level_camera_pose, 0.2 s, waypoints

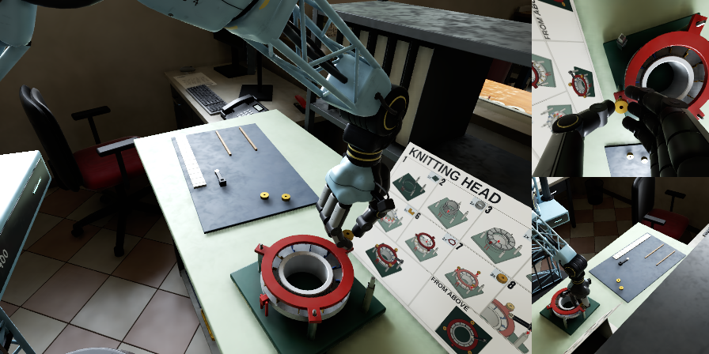R 176 487 509, 0 100 0, -98 0 -22, 20, tips 0 -21 176, 30 15 177, 0 22 179, -30 15 177. Base. Camera 632, 0 57 82, 100 0 0
R544622377500600500402500478020t500500500i500500500m500500500r500500500 B500500500

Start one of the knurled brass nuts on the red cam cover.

R544622377500600500402500479005t500505498m500491497r500500501
